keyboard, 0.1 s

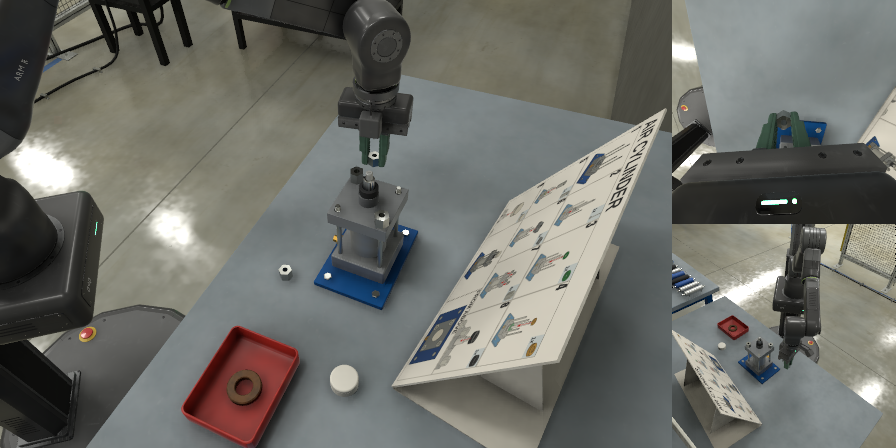R 42 557 633, 0 100 1, 96 0 -26, 18. Base. Camera 660, -3 76 65, 100 4 0

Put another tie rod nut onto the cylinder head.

> d4 r11 s14 q12 x18
